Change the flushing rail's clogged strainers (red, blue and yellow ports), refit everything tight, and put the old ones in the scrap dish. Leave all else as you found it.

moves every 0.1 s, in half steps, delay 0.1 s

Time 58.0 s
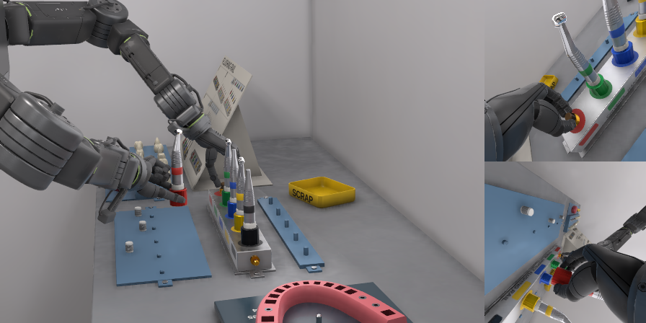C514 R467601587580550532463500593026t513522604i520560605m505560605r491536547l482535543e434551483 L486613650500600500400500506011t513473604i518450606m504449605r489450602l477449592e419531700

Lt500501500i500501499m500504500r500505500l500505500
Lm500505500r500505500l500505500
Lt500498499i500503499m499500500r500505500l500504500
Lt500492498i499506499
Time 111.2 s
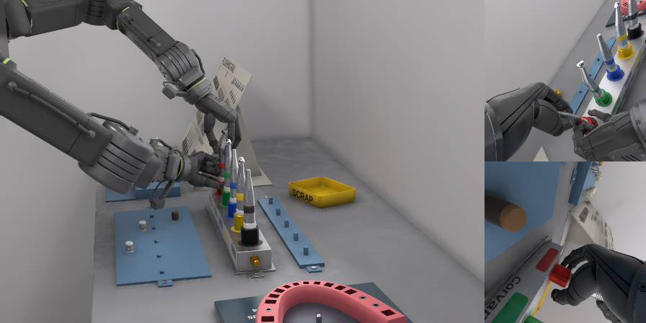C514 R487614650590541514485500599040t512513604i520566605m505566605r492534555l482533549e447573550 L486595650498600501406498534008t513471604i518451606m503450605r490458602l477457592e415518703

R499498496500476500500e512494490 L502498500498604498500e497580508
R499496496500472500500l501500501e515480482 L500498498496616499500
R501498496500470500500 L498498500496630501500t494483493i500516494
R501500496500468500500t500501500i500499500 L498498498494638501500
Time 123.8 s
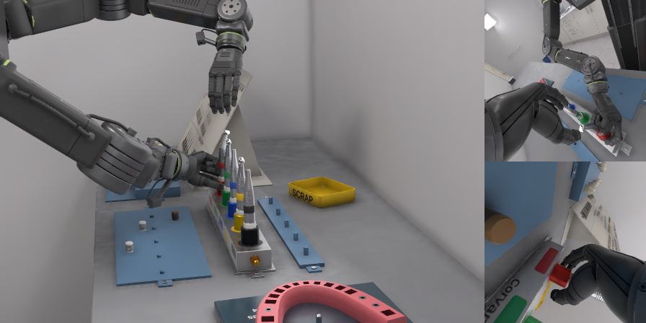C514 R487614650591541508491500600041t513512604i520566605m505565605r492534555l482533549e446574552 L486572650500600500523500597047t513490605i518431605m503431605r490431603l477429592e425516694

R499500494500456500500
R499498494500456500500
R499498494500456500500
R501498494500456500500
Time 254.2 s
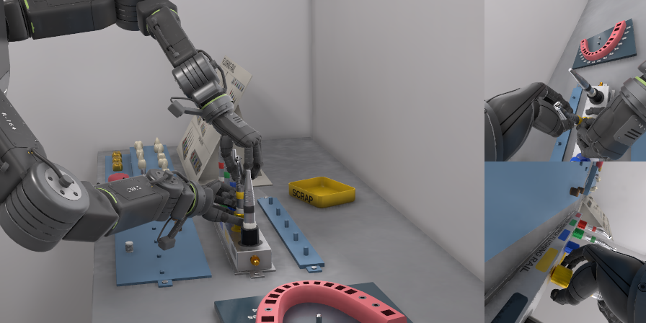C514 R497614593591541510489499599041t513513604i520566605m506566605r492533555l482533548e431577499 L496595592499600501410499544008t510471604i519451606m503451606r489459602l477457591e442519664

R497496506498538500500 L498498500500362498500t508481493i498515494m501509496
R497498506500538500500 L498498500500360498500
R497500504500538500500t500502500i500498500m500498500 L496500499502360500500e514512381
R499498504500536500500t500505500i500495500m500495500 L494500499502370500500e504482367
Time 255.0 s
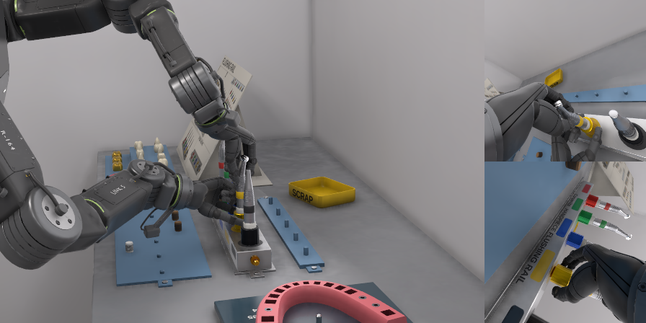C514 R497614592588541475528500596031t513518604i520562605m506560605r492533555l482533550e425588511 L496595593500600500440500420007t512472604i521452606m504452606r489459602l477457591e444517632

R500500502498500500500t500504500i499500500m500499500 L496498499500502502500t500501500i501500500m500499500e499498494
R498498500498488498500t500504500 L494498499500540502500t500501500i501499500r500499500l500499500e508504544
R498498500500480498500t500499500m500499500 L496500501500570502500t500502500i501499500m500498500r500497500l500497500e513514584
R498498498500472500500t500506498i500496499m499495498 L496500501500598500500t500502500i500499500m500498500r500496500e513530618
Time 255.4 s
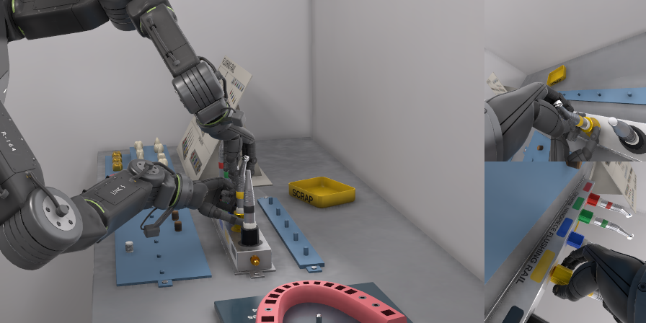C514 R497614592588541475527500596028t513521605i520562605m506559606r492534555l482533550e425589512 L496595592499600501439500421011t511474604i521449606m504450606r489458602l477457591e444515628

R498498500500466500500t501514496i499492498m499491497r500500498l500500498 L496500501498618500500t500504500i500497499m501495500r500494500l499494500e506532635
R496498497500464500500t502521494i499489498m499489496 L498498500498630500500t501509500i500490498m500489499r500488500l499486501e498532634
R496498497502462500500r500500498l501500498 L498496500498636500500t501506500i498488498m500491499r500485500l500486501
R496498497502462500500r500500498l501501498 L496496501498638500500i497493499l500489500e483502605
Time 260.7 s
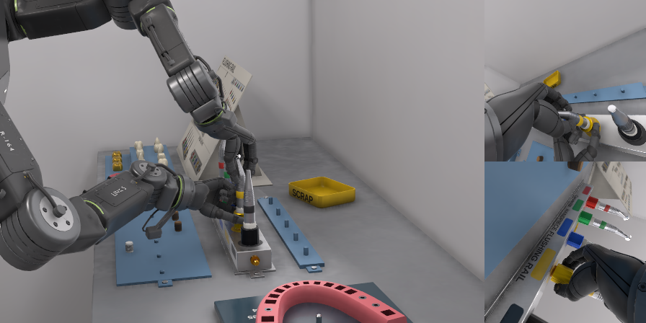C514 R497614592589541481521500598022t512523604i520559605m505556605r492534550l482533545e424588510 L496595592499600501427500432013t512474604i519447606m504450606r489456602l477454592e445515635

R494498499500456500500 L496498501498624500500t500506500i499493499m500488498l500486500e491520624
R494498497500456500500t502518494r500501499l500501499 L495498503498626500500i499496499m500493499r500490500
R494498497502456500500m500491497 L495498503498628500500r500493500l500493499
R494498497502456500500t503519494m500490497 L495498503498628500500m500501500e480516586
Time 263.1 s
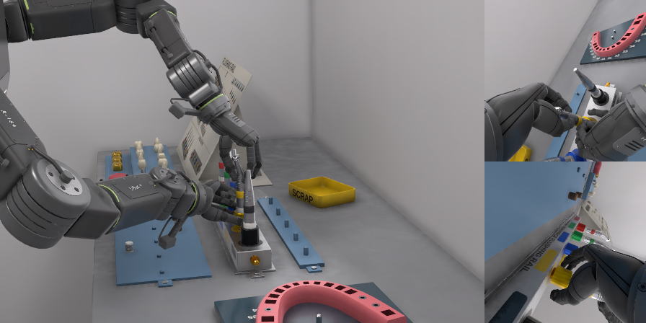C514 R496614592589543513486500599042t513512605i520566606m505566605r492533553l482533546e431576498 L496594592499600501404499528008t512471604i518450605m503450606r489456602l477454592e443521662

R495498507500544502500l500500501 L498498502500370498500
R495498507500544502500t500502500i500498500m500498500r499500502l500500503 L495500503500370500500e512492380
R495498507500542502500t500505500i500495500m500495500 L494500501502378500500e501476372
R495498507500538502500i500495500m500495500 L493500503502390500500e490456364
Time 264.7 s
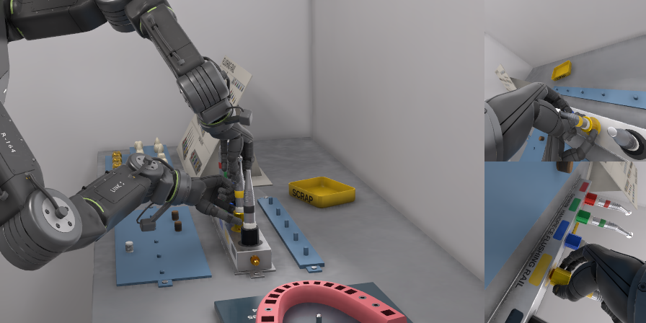C514 R495614593584546472532500595026t513520604i520559605m506559605r491533551l482533547e424590514 L496594592499600500453500412008t512472604i518451605m504450606r489457602l477455592e443516625

hold
Rr500501498l500501498
hold
hold
Rt502520494r500501498l500501499 Lt502489496i500505498m500507497
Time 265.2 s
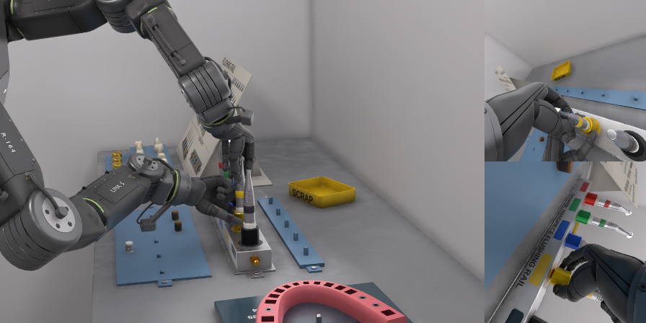C514 R495614593584546472532500595026t513521604i520559606m506559605r491534549l482534544e424590514 L496594592499600500452500412008t512472604i518451605m504451606r489457602l477455592e443516625

Lt500498500i500501500m500501500
Lt500501500i500499500m500499500r500499500l500499500
Lt500501500i500498500m500498500r500498500l500498500
Lt501501500i500498500m500498500r500497500l500497500
Lt501502500i500497500m500497500r500497500l500497500
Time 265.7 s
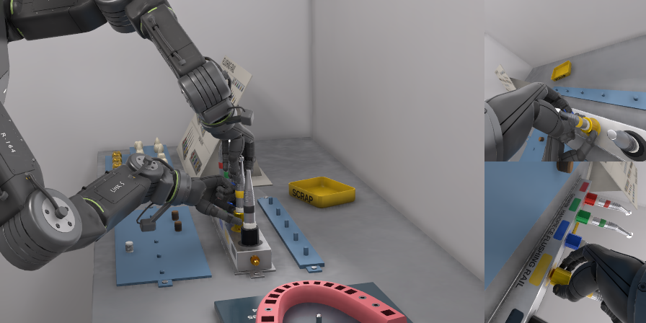C514 R495614593584546472532500595026t513521604i520559606m506559605r492535547l481535543e424590514 L496594592499600500453500412013t512474604i518449605m503449606r489456602l477454592e443516625

Lt501507500i500492501m500491500r500489500l500491500
Lt500512500i500487500m500487499r500480500l500484500
Lt500515500i500484500m500485499l500481500
Lt500511500i500490500r501489500
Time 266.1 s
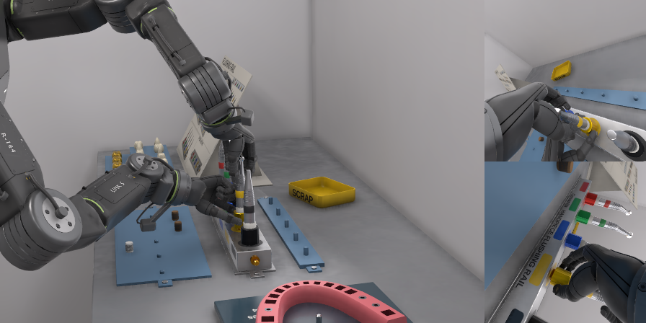C514 R495614593584546472532500595026t513521604i520559606m506559605r492535547l481535543e424590514 L496594592499600500453500412031t512482604i518439605m503439606r489441602l477442592e443516625

Lt500506500i500495500r500492500l500492500
Lr500495500l500495500
Li500499500
hold
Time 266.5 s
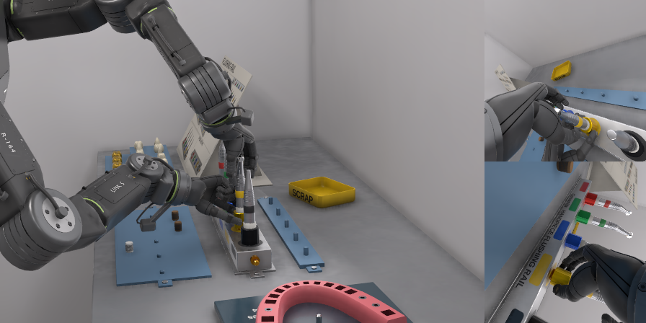C514 R495614593584546472532500595026t513521604i520559606m506559605r492535547l481535543e424590514 L496594592499600500453500412047t512491604i518431605m503431605r489431602l477429592e443516625

R498498500500496500500 L498496502
R498498498500490500500 L498486502e496488497
R498498498500480500500t503520493m499489496r500501499l500500499 L498478502500502498500
R497500495500468498500 L498472500
R497500495500460498500 L498468500500506500500
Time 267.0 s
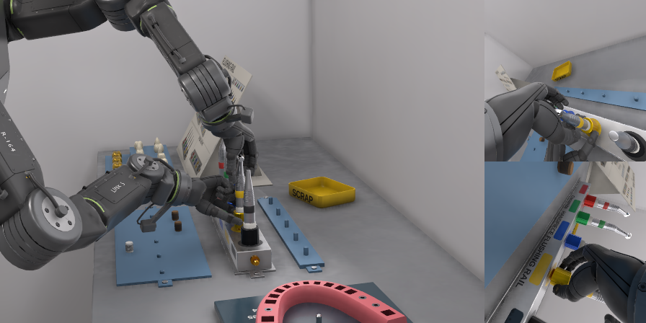C514 R495614593585546476527500596026t513521604i520559606m506559605r492535547l481535543e425589512 L496593593499600500452500412047t512491604i518431605m503431605r489431602l477429592e443514624

R497498493500454500500 L496468501500514500500
R497498493500452500500 L498464502500522500500e500478531
R499498494500452500500 L498462502500532500500e501476541
R499498494500452500500 L498458502500538500500e503480551
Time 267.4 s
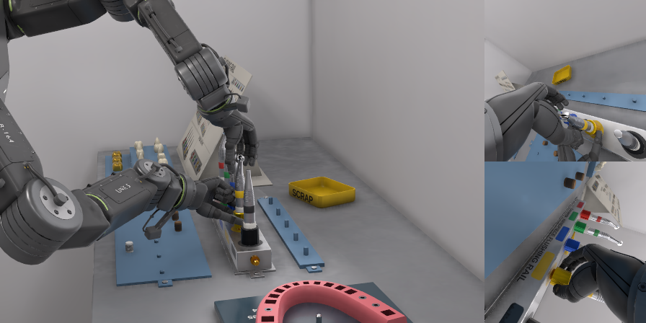C514 R495614593589546496504500600026t513521604i520559606m505559605r492536547l481535542e427582503 L496588592500600501447501415047t512491604i518431605m503431605r489431602l477429592e442510626

R499498494500452500500 L496454501500544500500e502480557
R499498494500452500500 L496454501500546500500e501484561
R499498494500452500500 L498452502498548500500e501488563
R501498494500452500500 L498452502498548500500e501492563
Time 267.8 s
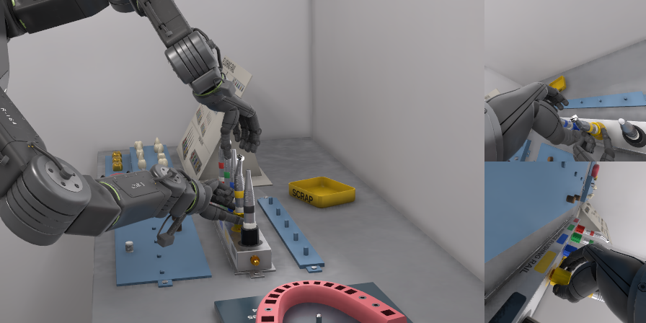C514 R495614592587545520478500598026t513520604i520559606m505558605r492536547l481535542e433572497 L496581592500600501429501430047t512491604i518431605m503431605r489431602l477429592e443507635

R501498494502452500500 L498452502498548500500e497490558
R501498494500456500500 L498454502500546500500e489472547
R501494496 L497456504500544500500e486464534
R500492498 L498460502500538500500e487466528
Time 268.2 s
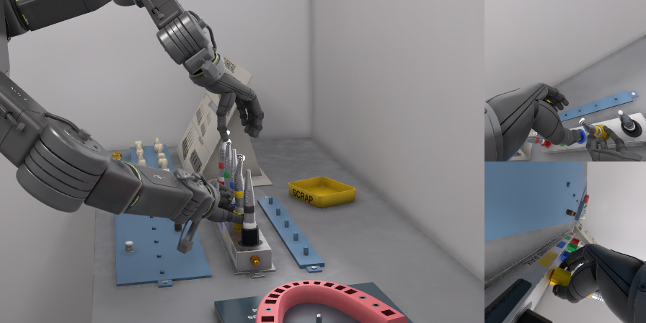C514 R495614592579545542453500588026t513520604i520558606m505558605r492536547l481535542e440561495 L496574592500600500413500451047t512491604i518431605m503431605r489431602l477429592e442504645

R498490500500496502500 L496468501500532500500e489478526
R498490502 L498474502500522500500e494490521
R498492502 Le496496511
R498494502
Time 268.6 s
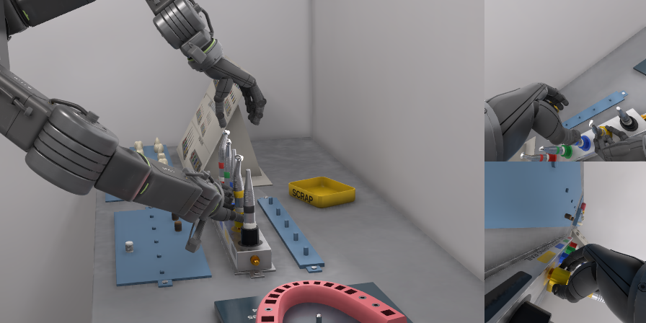C514 R495613592576546547448500585026t515520604i520559606m505558605r492536547l481535542e443556495 L496568592500600501405501469047t512491604i518431605m503431605r489431602l477429592e440499649

hold
Rt500521494m500491497r500501500
hold
hold
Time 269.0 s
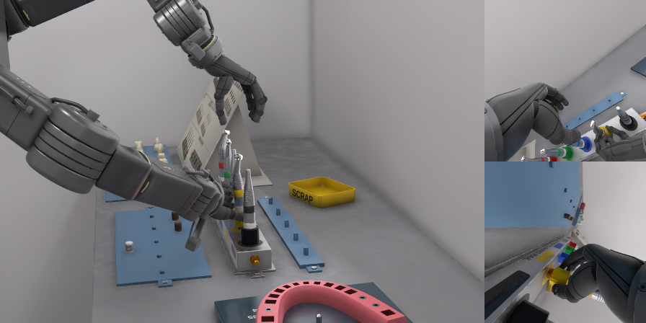C514 R496612592576546547448500585026t515520604i520559606m505558605r492536547l481535542e443556495 L497567592500600501404500471047t512491604i518431605m503431605r489431602l477429592e440499650

hold
R498482502
R496468499
R485460493
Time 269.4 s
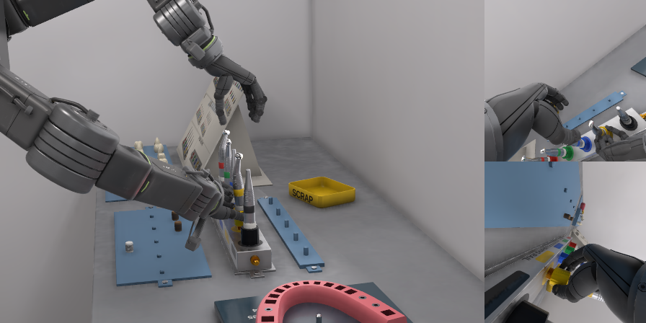C514 R495612592576546547448500585026t514520604i520558606m505558605r492536547l481535542e443556495 L497567592500600501404500471047t512491604i518431605m503431605r489431602l477429592e440499650

R468464484 L496498501500504500500t500496500i500503500m500503500r500503500l500502500
R447472468 L496498501500514500500t500494500i500505500m500505500r500505500l500508500
R429478452 L496498501500526500500m500505500r500505500l500509500
R425482431500502500500 L495498503500536500500t500495500i500505500m500505500r500505500l500504500
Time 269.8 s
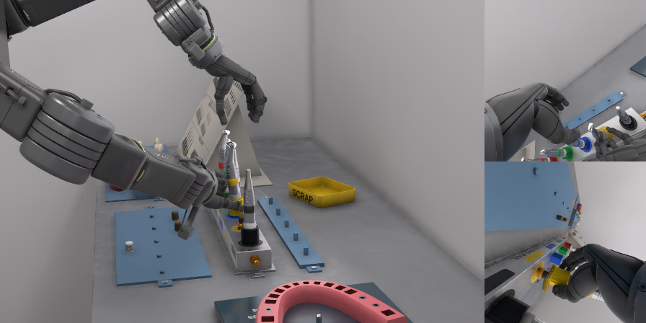C514 R492606590576546546448500585026t513520604i520558606m505558605r492536547l481535542e441552490 L497567592500600501404500473042t512488604i518433605m503433605r489433602l477432592e440499650

R433486412500506502500 L495498503498540500500t500496500i500505500m500505500r500505500l500503500
R450486393500510502500 L497498504498540500500t500496500m500504500
R465488380497512504500 L498504502498538500500t500498500i500501500m500501500e497506528
R475488371497514504500 L498524502500528500500t501491498i500505499m500502499
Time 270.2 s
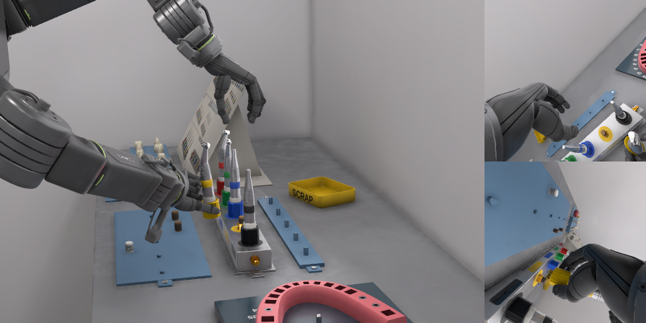C514 R481604577577546544450499587026t513520604i520558606m505558605r492536547l481535542e429549478 L496567592500600500400500494031t513483604i518439605m503439605r489439602l477438592e439499656

R479488370497516504500 L498550502t500499500i500501500m500501500
R482488375497516504500 L498582502t501492498i500505499m500503499
R484490385497514504500 L498606502t500503501i500498501m500500501e524580500
R487492406497510504500 L497624504
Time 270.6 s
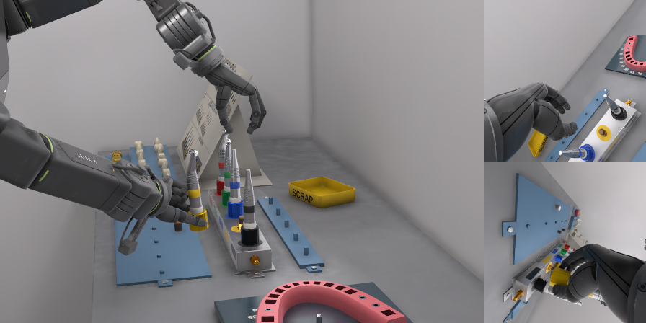C514 R477602555579549537458500591026t513520604i520558606m505558605r492536547l481535542e414541468 L496574592500600501400500506024t513478604i518442605m503441605r489440602l477438592e440503658

R489494429500508502500 L497630504e522612500
R491496458 L497628504i500499500e514608499
L495620503
L496602501
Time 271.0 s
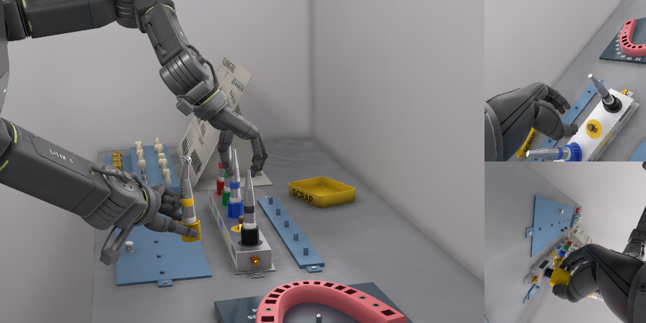C514 R475601542580550533462500593026t513520604i520558606m505558605r492536547l481535542e407534465 L497594592500600501400500506027t513480604i518440606m503440606r489440602l477438592e444519657

L496580501t500498500i500503500m500503500r500503500l500502500
L498562502t500494499i500504499m500502499e499556494
L496548501t500498500i500502500m500502500r500502500e499542492
L498530502e499528494
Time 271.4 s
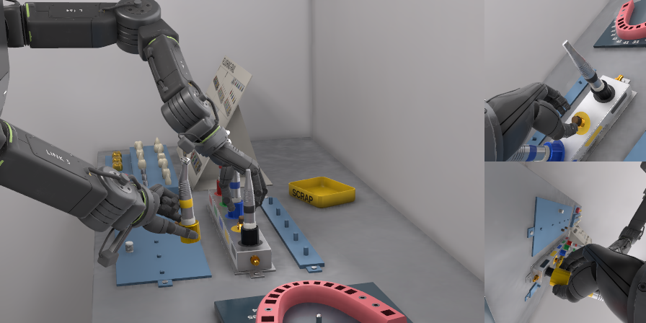C514 R475601541580550533463499593026t513520604i520558606m505558605r492536547l481535542e406534464 L496609592500600501400500506024t513479604i518442605m503442605r489442602l477440592e445531656

L498516502e498516498
R498498502 L498504502
hold
hold
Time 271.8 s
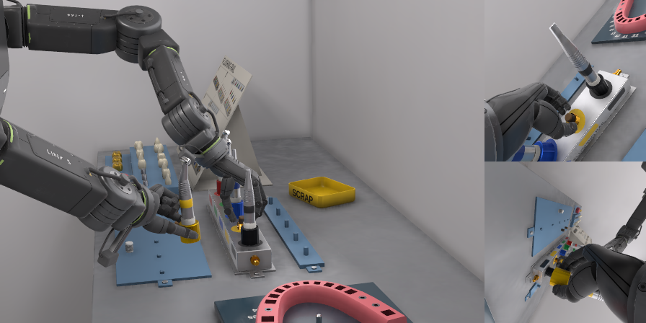C514 R475601541580550533463499593026t513520604i520558606m505558605r492536547l481535542e406534464 L496613592500600500400500506023t513478604i518443606m503443606r489442602l477440592e444535656

hold
Lt500496500i500506500m500506500r500505500l500505500
hold
Lt500496500i500506500m500506500r500505500l500505500
Lt500496500i500506500m500506500r500505500l500506500
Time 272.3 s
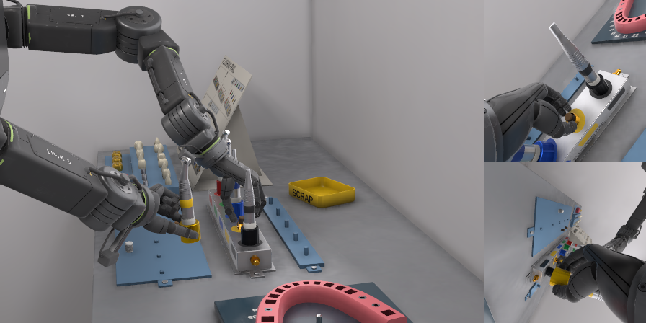C514 R475601541580550533463499593026t513520604i520558606m505558605r492536547l481535542e406534464 L496613592500600500400500506016t513476605i518447606m503447606r489446602l477444592e444535656

Lt500496500i500506500m500506500r500505500l500506500
Lt500496500i500507500m500506500r500505500l500506500
Lt500498499i500503499m500502499r500507500l500507500
Lt500493498i499504498m500502498r500506500
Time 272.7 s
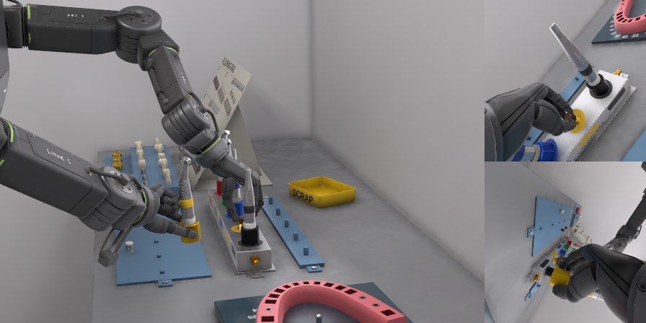C514 R475601541580550533463499593026t513520604i520558606m505558605r492536547l481535542e406534464 L496613592500600500400500506009t513473605i518451606m503452607r489451602l476450592e444535656

Lt501490496i499505497m500503497
Lt501491497
L496490501t501492498m501505498r500502500l501502500
L496476501t501495499
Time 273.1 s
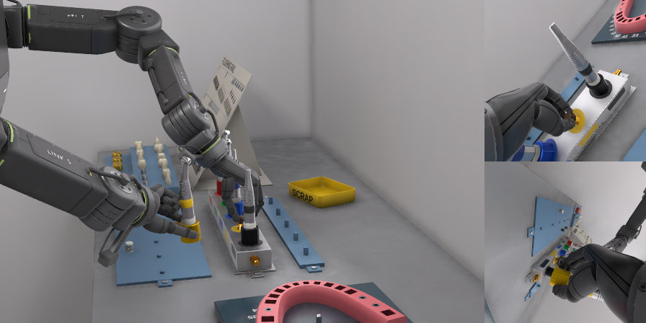C514 R475601541580550533463499593026t513520604i520558606m505558605r492536547l481535542e406534464 L496613592500600500400500506007t513471604i518451606m503451606r489457602l476456592e444535656

L488464500
L474464499t501493498m500502499
L446472496i500505499
L416484495e496486520
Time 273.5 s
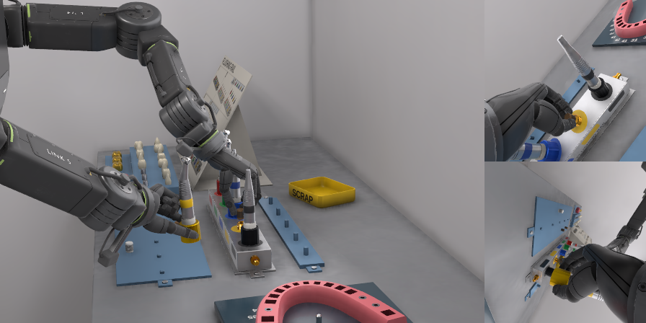C514 R475601541580550533463499593026t513520604i520558606m505558605r492536547l481535542e406534464 L495609592500600500400500506007t513472604i518452605m504453605r489459602l477457592e444532657

L392500501t500492498e496490520
L377518514i499506498m500503499
L387536530t500491498i499507498
L409550542
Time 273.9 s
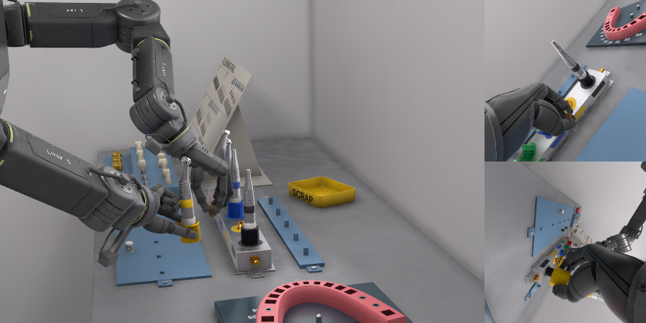C514 R475601541580550533463500593026t513520604i520558606m505558605r492536547l481535542e406534464 L480608592501600500400501506007t513472604i518452606m503452605r489459602l477457592e444531661

L437556543
L461554534t501491497
L478548520e492530509
L488544510e496526497
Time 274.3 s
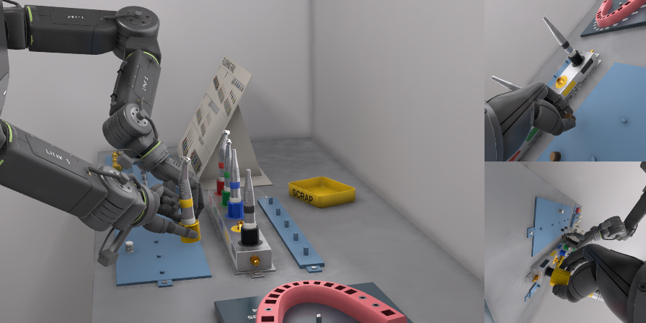C514 R475601541580550533463499593026t513520604i520558606m505558605r492536547l481535542e406534464 L468617598500600500400500506007t513472605i518452606m503452606r489459602l477457592e442536667

L495536505e499518494
hold
hold
hold
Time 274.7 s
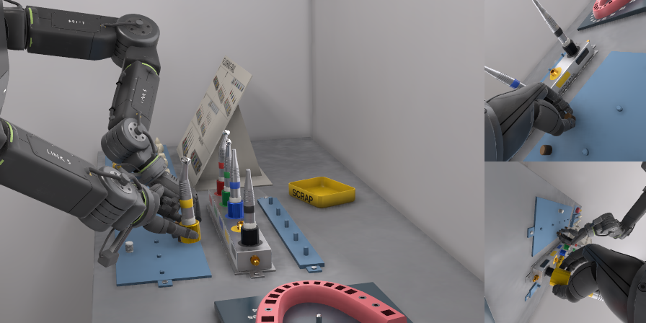C514 R475601541580550533463499593026t513520604i520558606m505558605r492536547l481535542e406534464 L467623599500600500400500506007t513472604i518452606m503452606r489459602l477457592e441540666

hold
Lt501493498i499505498
Lt500498500i500502500m500501500
Lt500501500i500499500m500499500r500499500l500499500
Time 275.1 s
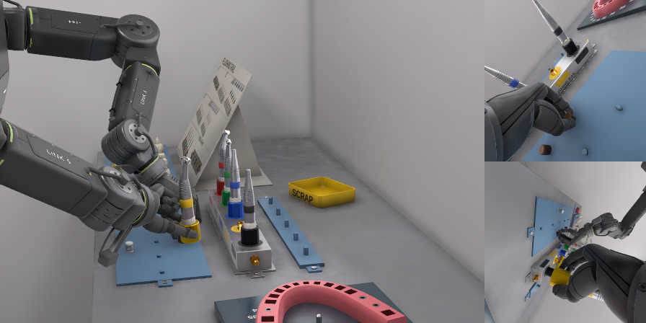C514 R475601541580550533463499593026t513520604i520558606m505558605r492536547l481535542e406534464 L467623600500600500400500506007t513472604i518452606m503452606r489459602l477457592e441540666

Lt500501500i500499500m500498500r500498500l500498500
Lt500502500i500498500m500498500r500497500l500497500
Lt500502500i500497500m500497500r500497500l500497500
Lt500505500i500493500m500494500r500493500l500494500
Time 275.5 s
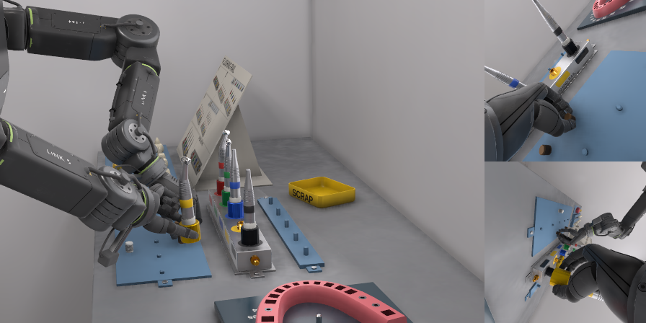C514 R475601541580550533463499593026t513520604i520558606m505558605r492536547l481535542e406534464 L467623600500600500400500506011t513474605i518450606m503451606r489457602l477456592e441540666

Lt500505500i500492499m500493500r500487500l500487500
Lt500503500i500495499r500489500
Lr500492500
Ll500496499
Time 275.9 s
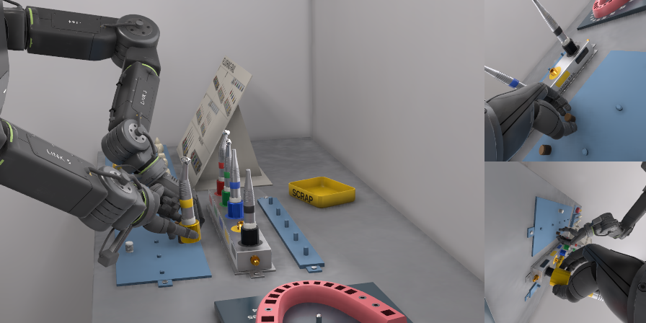C514 R475601541580550533463499593026t513520604i520558606m505558605r492536547l481535542e406534464 L467623600500600500400500506022t512478605i518443606m503444606r489446602l477444592e441540666

hold
L498496502t500501500i500499500m500499499r500498500l500498500
L498478502t500502500i500498500m500497499r500497500l500497500
L496456501
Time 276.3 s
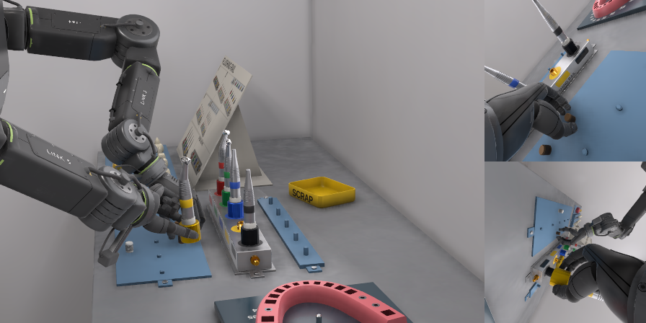C514 R475601541580550533463499593026t513520604i520558606m505558605r492536547l481535542e406534464 L467623600500600500400500506023t513479605i518443605m503443606r489442602l477440591e441540666

L486440497t500502500
L473438491
L443456477e506482487
L417476466e510500467
